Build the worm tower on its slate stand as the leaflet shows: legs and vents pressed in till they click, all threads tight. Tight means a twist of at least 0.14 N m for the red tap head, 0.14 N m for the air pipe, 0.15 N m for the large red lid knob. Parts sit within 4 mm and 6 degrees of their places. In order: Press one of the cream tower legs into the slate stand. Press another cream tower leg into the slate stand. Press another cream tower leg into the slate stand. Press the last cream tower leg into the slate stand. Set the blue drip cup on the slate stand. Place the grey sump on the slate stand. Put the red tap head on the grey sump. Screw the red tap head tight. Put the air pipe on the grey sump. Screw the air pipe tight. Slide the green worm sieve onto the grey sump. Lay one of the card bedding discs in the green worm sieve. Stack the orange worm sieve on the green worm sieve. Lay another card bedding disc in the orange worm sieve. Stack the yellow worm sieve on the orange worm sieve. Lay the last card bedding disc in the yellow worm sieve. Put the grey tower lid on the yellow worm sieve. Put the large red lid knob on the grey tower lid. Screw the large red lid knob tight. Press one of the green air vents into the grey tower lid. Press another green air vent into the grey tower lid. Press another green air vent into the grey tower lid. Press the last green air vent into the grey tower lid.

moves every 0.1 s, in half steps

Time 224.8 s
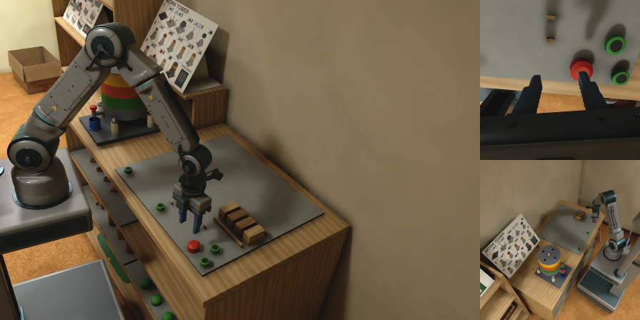C535 R486719472497600498575501434048e431595499

R533526442506480493500
R519514468504488494500
hold
hold
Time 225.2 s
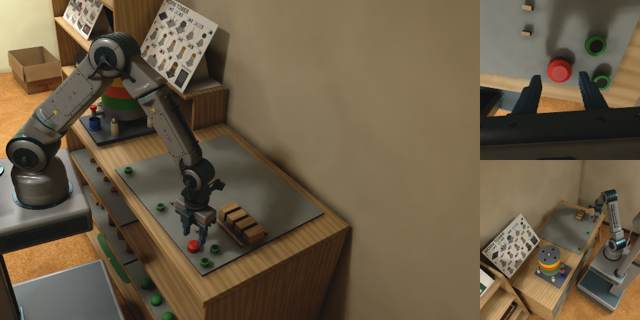C535 R490722466500600500580500440048e435599492

hold
hold
R500518500
R501538502
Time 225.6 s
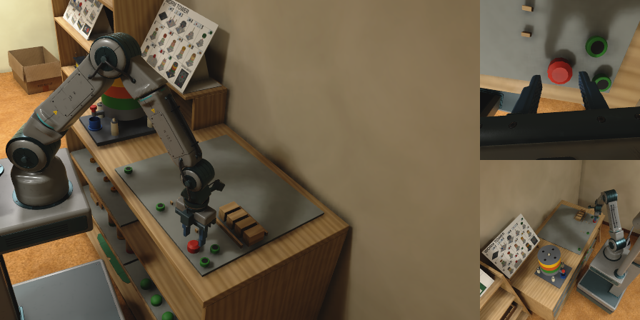C535 R490724467501600500580500440048e435599492

R501546502499500503500
R500540500
R500522500500500500500
hold
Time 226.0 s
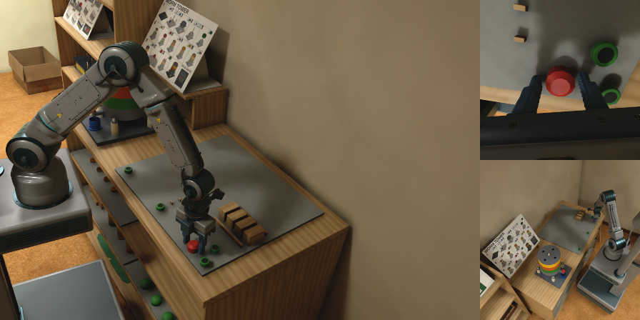C535 R490731467500600500580500440048e440603491

hold
R498500501500500500476
hold
R500500500
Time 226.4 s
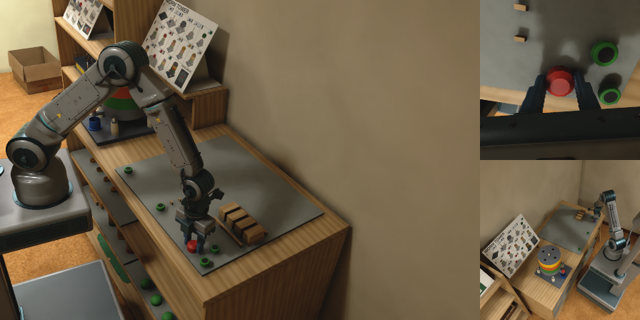C535 R490731467500600500580500440036e440603491

hold
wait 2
R496472506500496500500
R492444517500490500500
R477426543500472500500
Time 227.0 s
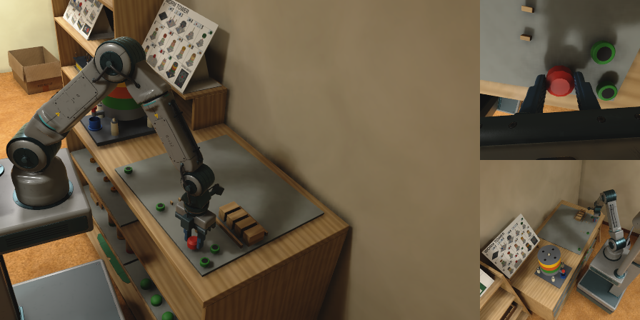C535 R489725468500600500582500442036e437600492

R463432569500456500500
R453440586500444500500
R448450595500438500500e427456532
R447456598500436500500
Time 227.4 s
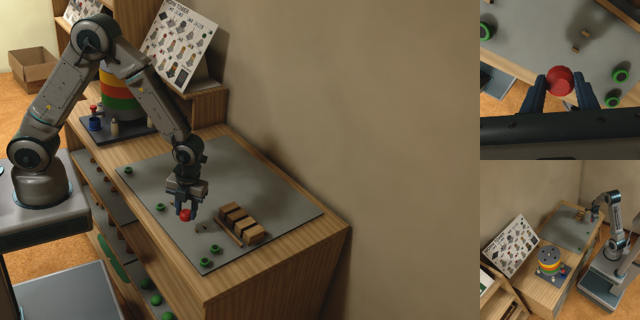C535 R481713484501600500597499475036e422590497

R447458598501436502500
R446456596501438502500
R447458598500438500500
R447458598500436500500
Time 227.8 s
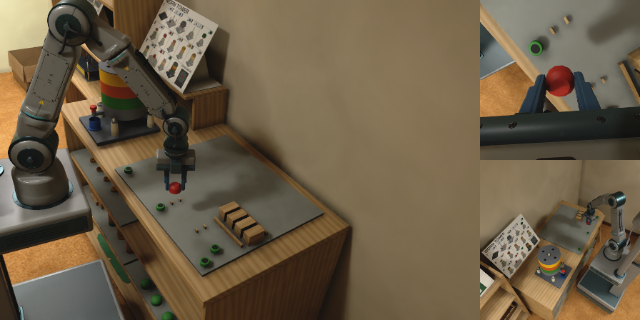C535 R471705501500600500599500513036e407583501

R447456598500436500500
R449456597501438502500
R447458598501438502500
R447458598500436500500
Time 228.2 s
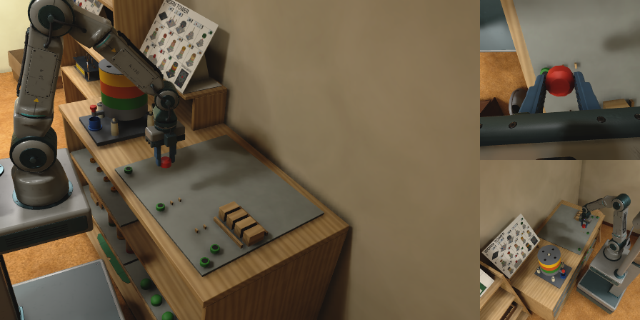C535 R459696524500600500580500560036e396580502

R447458598500436500500
R447456598500436500500
R449458597501438502500
R449458597501438502500
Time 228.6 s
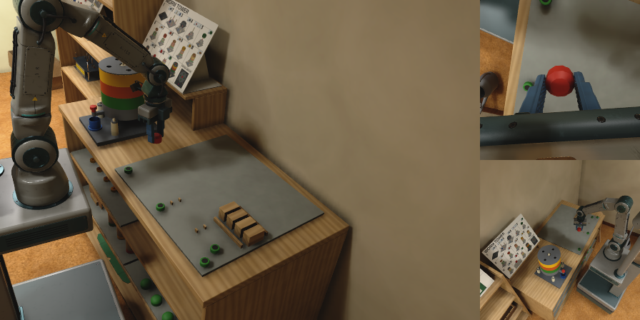C535 R449687544501600500546500589036e388578503

R447458598501438502500
R447456598500436500500
R447456598500436500500
R449458597500436500500
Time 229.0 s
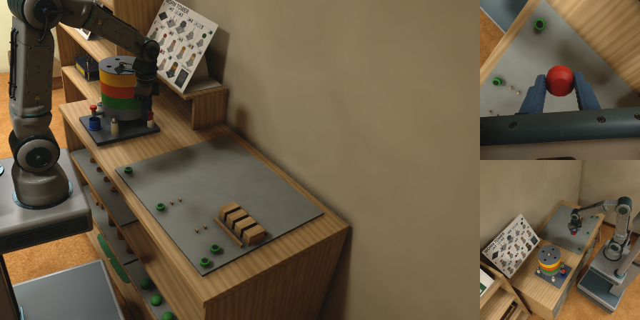C535 R438678563501600499503501600036e387578505

R449458597501438502500
R447458598501438502500
R447458598503438501500
R447458598502436499500
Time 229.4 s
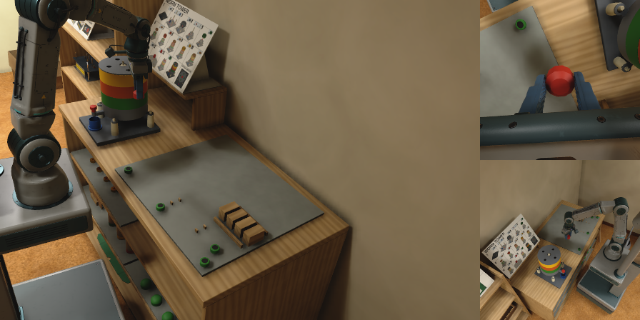C535 R428669583500600500460500592036e389580511

R448458595500436500500
R448458595500436500500
R447458598501438502500
R447458598501438502500
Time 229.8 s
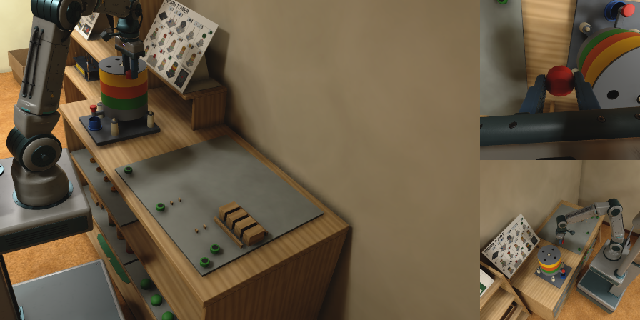C535 R417661603500600500424500565036e394583520

R447460598500438500500
R448472600502436499500
R448486595502438499500
R460514572501452502500
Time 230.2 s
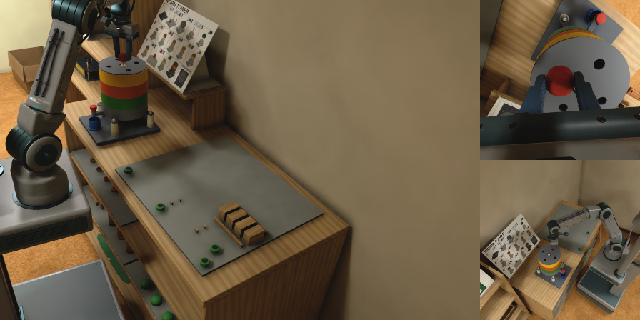C535 R407655623500600500403501525036e399590536

R476532545501470502500
R491528519
R498510505502496499500
hold
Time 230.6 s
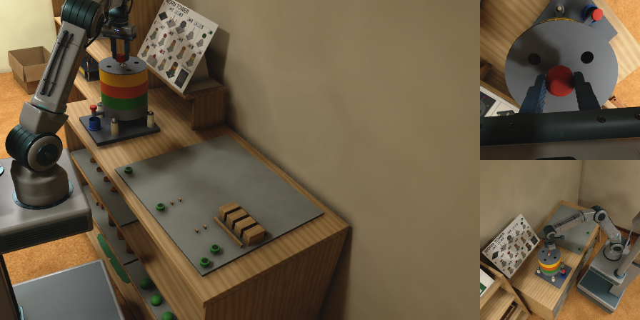C535 R403659629500600500401500512036e401594541

hold
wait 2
R500500500
R500502504
R501502508
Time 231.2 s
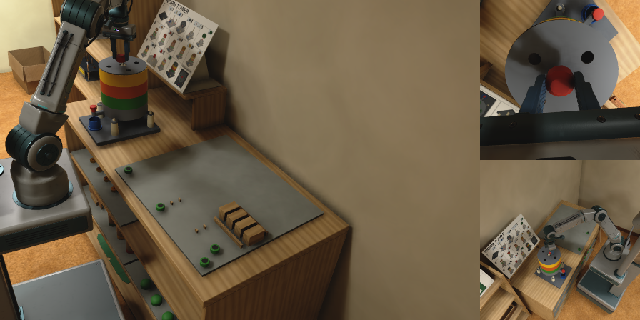C535 R403659629500600500401500512036e401594541

R502502510
R502502510
R500502509
R500502509
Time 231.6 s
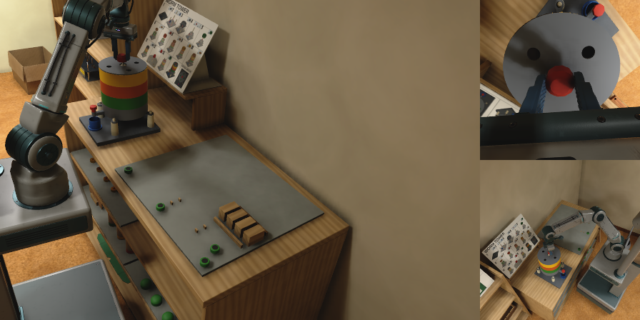C535 R404660631500600500401500512036e401595543

R500502511
R500504511
R501506508
R502508504
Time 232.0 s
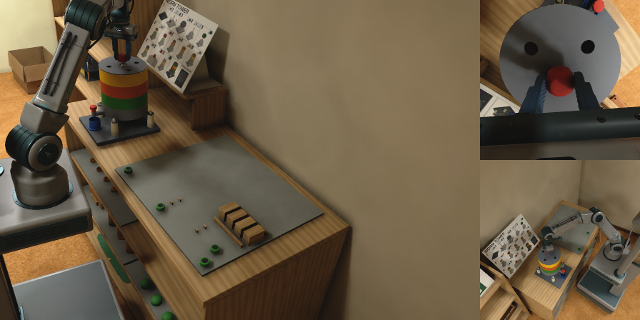C535 R404661634500600500401500512036e401597546

R501508502
R500510500
R500510500
R502512499
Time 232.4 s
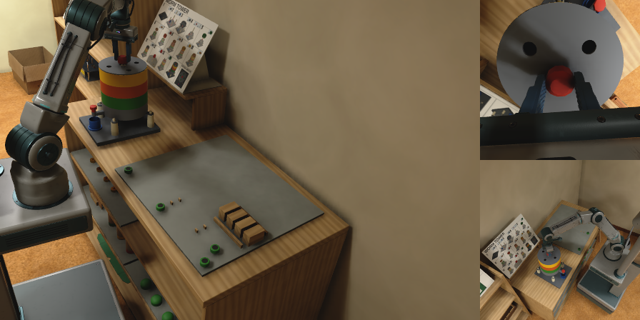C535 R404663634500600500401500512036e402597546

R502512499
R500510500
R500500500
hold
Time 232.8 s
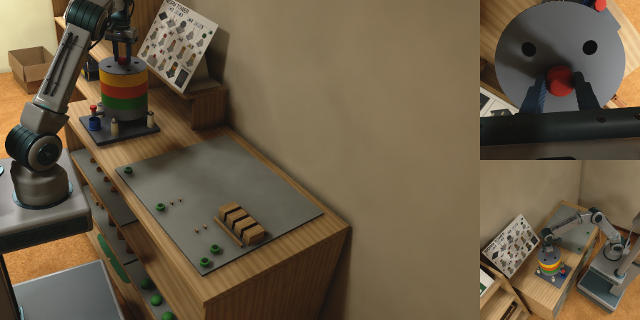C535 R404664634500600500401500512036e402597546

hold
hold
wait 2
R501500497500536500500
R501500497498572501500
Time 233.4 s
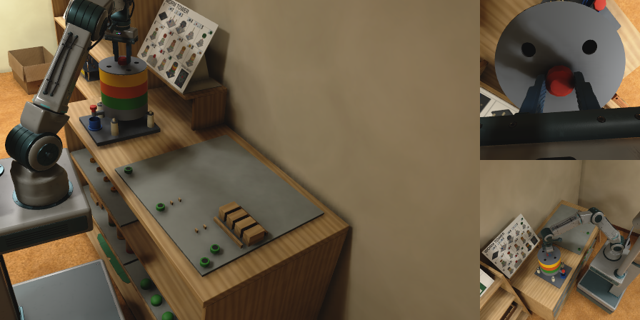C535 R404664634500600500401500513036e402597546

R499500498498598501500
R499500498498608501500
R499500498500614500500
R499500498500614500500
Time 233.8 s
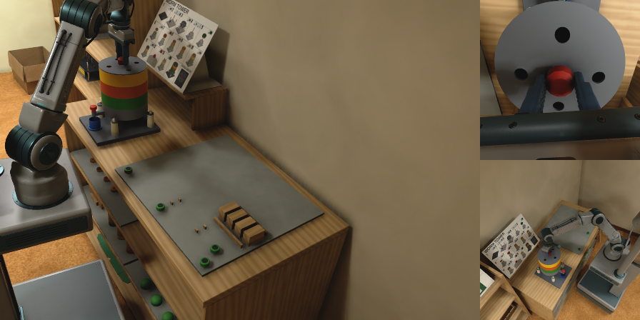C535 R404664634500600500440500580036e397596546

R501500497498614501500
R501500497498614501500
R501500497500614500500
R501500497500614500500
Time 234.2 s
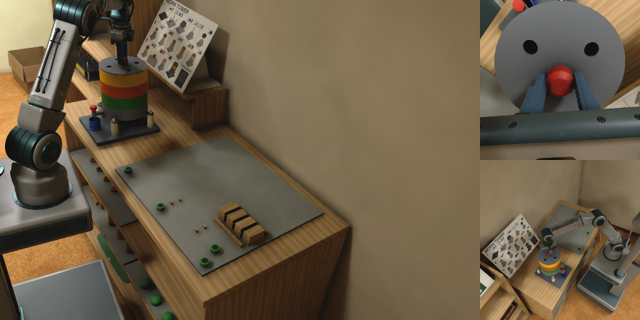C535 R404664634500600500515500599036e393595547

R501500497498614501500
R499500498501614502500
R499500498501614502500
R499500498501614502500
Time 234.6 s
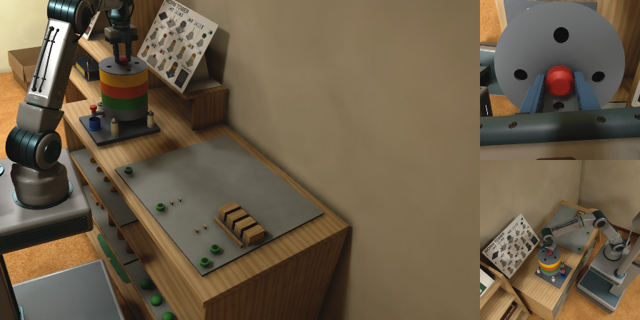C535 R404664634500600500582500558036e390595547

R499500498498614501500
R499500498498614501500e475500507
R499500498501612502500
R499500498501612502500
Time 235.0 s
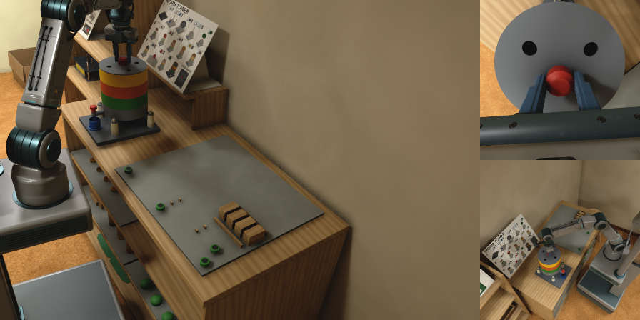C535 R404664634501600500598500482036e385594548

R499500498501614502500
R497500499501614502500
R497500499501614502500
R497500499501614502500
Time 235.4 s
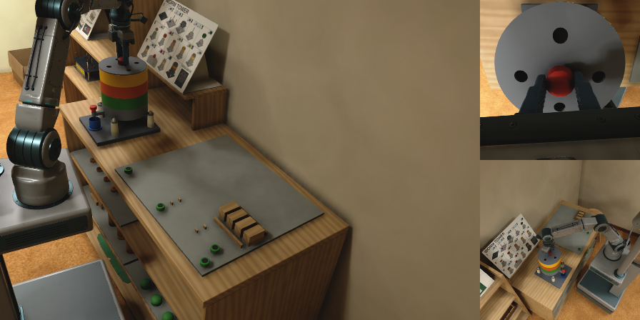C535 R404664634501600500556500417036e381595549

R497500499501614502500
R497500499501614502500
R497502499501614502500
R497502499501614502500
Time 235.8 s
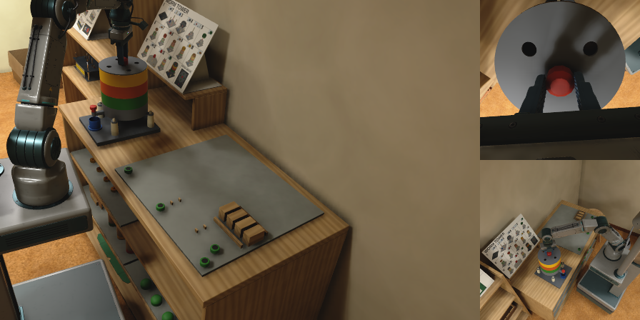C535 R404664634500600500479500402036e378595550

R498502501501612502500e475506507
R498502501500612500500
R498502501500614500500
R498502501500614500500
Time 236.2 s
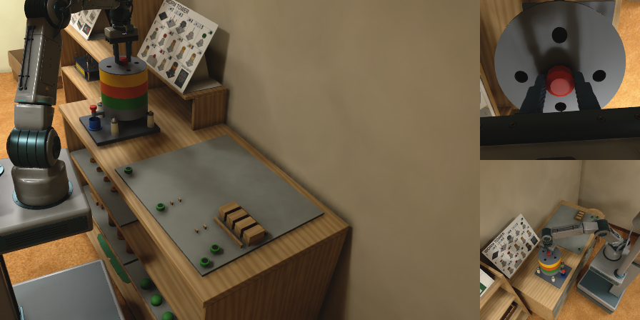C535 R404664634500600499422500438036e373597552

R498502501500614500500
R498502501500608500500
R500502500500586500500
R500502500500560500512
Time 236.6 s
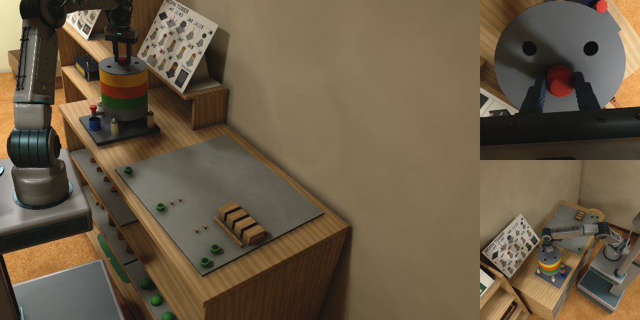C535 R404664634500600500401500516036e369598553

R500502500500532500500
hold
hold
R500498500500494500500
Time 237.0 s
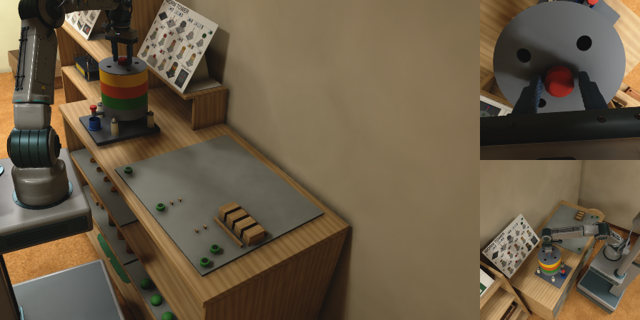C535 R404664634500600500404500530048e368598553

R500498500500464500500
R500498500500430500500
R500500500502404499500
R502500499502392499500
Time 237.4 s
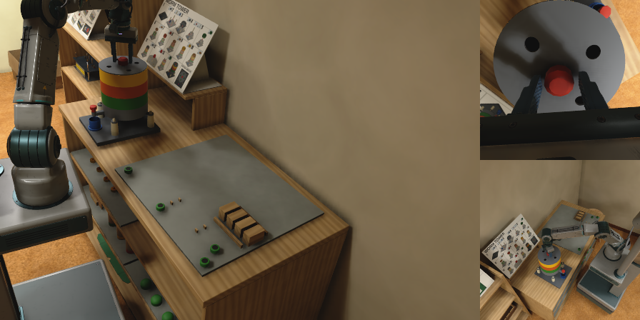C535 R404664634500600500401500489048e371597552

R499500498500388500500
R500498500500386500500
R500500500500386500500
R502500499500386500500
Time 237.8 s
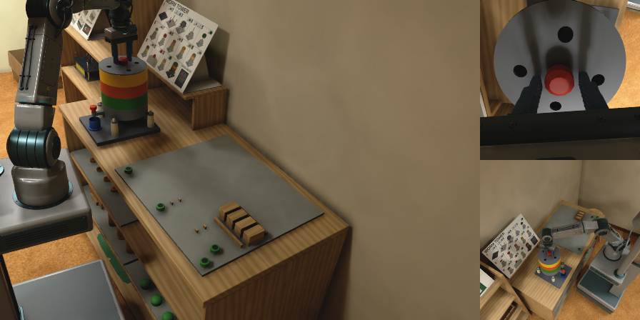C535 R404664634500600500439500421048e375596551

R502500499500386500500
R500500500500386500500e514498496
R500498500500386500500
R499500498500388500500
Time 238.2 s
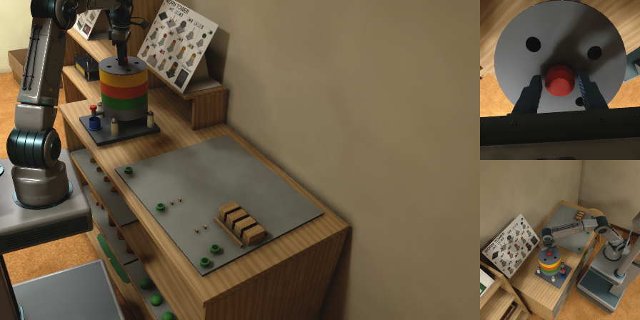C535 R404664634500600500514500401048e379595550

R500500500500388500500
R500500500500386500500
R500500500500386500500
R502500499500386500500
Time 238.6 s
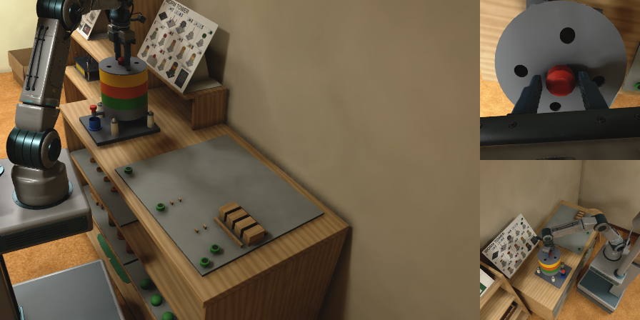C535 R404664634500600500580500440048e383595549

R499500498500386500500
R500500500500386500500
R500500500500386500500
R500498500502388499500
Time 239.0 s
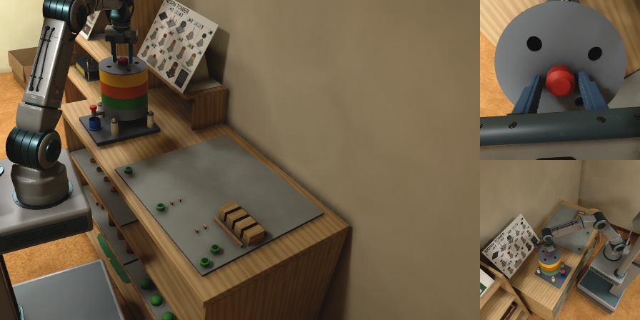C535 R404664634500600500599500516048e388595548

R500500500502388499500
R499500498499386498500
R502500499499386498500
R500500500500386500500e514502498
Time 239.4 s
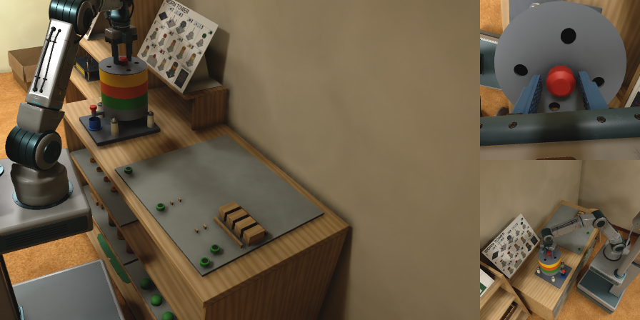C535 R404664634500600500558500582048e392595547

R500498500500386500500
R499500498500386500500
R500500500500386500500
R502500499500386500500
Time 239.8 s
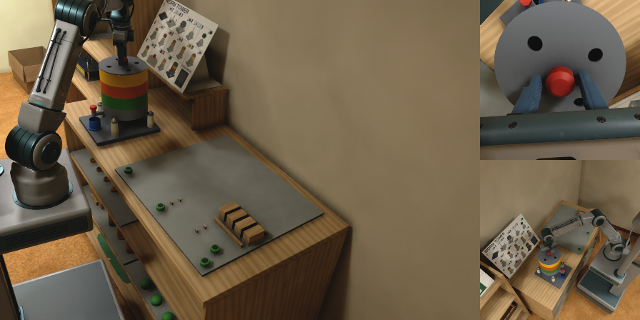C535 R404664634500600500481500598048e395596547

R500498500500388500500
R500500500500388500500
R500500500500386500500
R500500500500390500500
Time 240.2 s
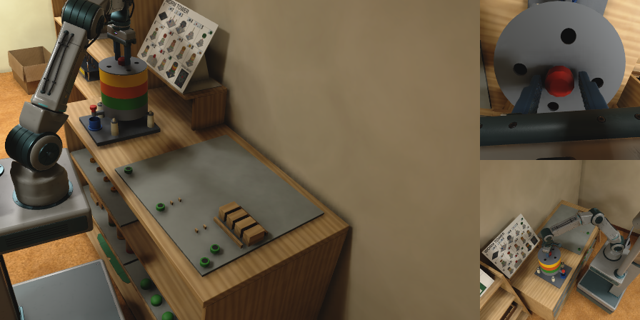C535 R404664634500600499417500556048e400597547

R500500500500414500500
R501500497500440500500
R500500500500468500500
hold
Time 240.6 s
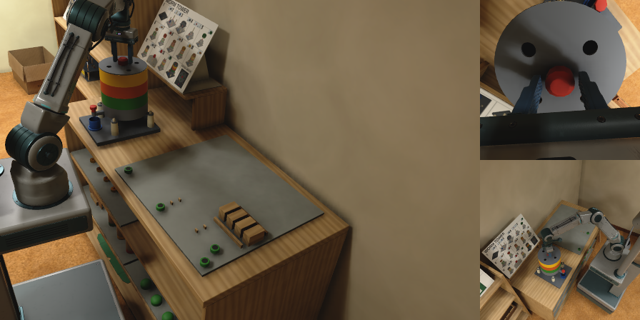C535 R404664634500600499401500512048e403598546

hold
hold
hold
R499500498501500502476
hold
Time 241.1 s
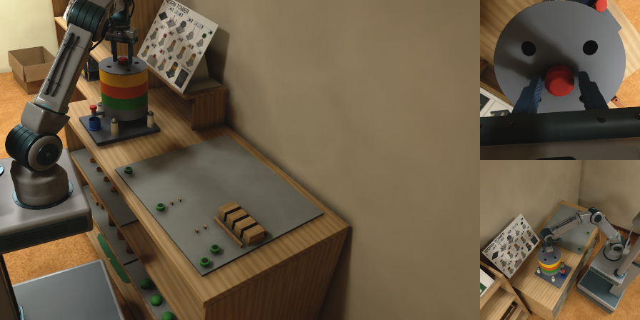C535 R404664634500600500401500512047e403598546

hold
R500498500
R500498500500520500500
R500500500500554500500
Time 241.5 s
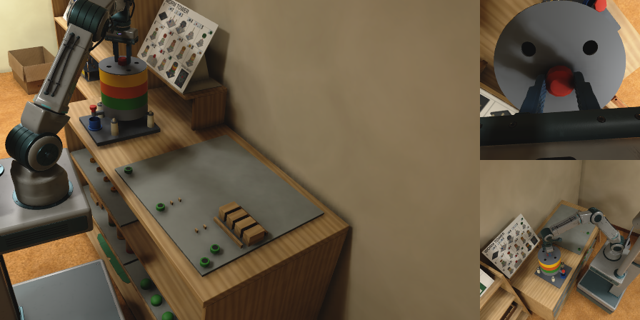C535 R404664634499600500401500516036e403598546

R500500500500586500500
R500500500500602500500
R500500500500610500500
R500500500500614500500e470492502
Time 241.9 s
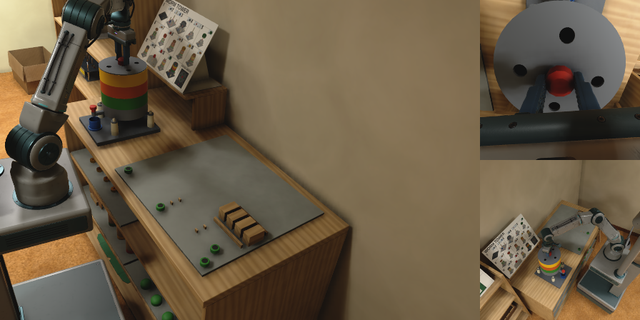C535 R404664634500600500432500573036e399596546

R500500500500614500500
R500500500500614500500
R502500499500614500500
R500500500500614500500
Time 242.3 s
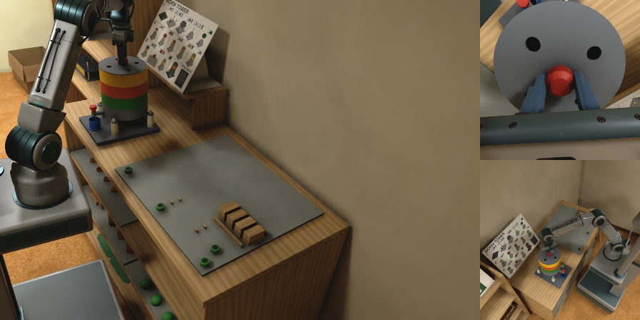C535 R404664634500600500506500600036e394595547

R499500498498614501500
R499500498498614501500
R499500498501614502500
R499500498501612502500
